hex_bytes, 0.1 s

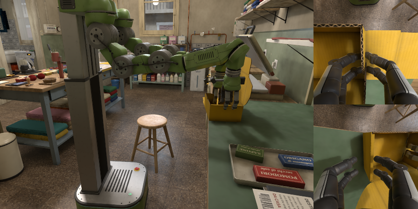R 331 297 869, 8 96 27, 11 -28 95, 39, tips 18 -27 146, 18 27 146, -18 27 146, -18 -28 147. L 357 373 1114, -3 100 -1, 15 2 99, 0, tips 19 3 145, 18 -10 139, -18 -7 139, -18 7 139. Base. Camera 1218, 0 33 94, 100 0 0

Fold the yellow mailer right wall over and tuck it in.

7FE8048027E580D80AB1E800800800800800800800800800800800800800800800800800800FFF800800800800800800800800800800800800800800800
